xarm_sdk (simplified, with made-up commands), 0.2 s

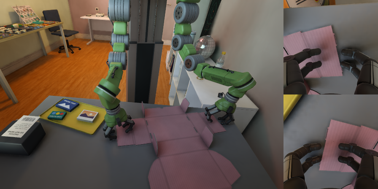R 534 -247 3, -3 17 -98, -27 95 17, 39, tips 18 -29 130, 18 26 129, -18 26 129, -18 -32 131. L 536 262 3, -3 -17 -99, 28 95 -17, 46, tips 18 31 130, 18 -30 131, -18 -31 131, -18 33 131. Base. Camera 987 -275 541, -80 21 -57, 21 98 6
right.set_servo_cartesian([534.0, -247.4, 3.3, 169.9, 0.8, -164.4])
right.set_gripper_position(260)
right.move_thumb(18.5, -28.7, 130.4)
right.move_index(18.4, 25.8, 129.2)
right.move_middle(-18.4, 25.8, 129.0)
right.move_ring(-18.4, -32.4, 130.9)
left.set_servo_cartesian([535.9, 262.5, 3.4, -170.2, 0.9, 163.8])
left.set_gripper_position(310)
left.move_thumb(18.5, 31.5, 130.4)
left.move_index(18.4, -30.5, 130.7)
left.move_middle(-18.4, -30.7, 130.9)
left.move_ring(-18.4, 32.9, 131.1)
base.move(0.0, 0.0, 0.0)

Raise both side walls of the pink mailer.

right.set_servo_cartesian([534.5, -245.7, 3.4, 170.0, 4.1, -164.4])
right.set_gripper_position(309)
right.move_thumb(18.5, -30.7, 130.9)
right.move_index(18.4, 31.4, 131.0)
right.move_middle(-18.4, 31.4, 130.8)
right.move_ring(-18.4, -30.3, 129.9)
left.set_servo_cartesian([536.8, 260.2, 3.5, -169.9, 4.2, 163.9])
left.set_gripper_position(312)
left.move_index(18.4, -30.3, 130.3)
left.move_middle(-18.4, -30.4, 130.5)
left.move_ring(-18.4, 25.9, 129.2)
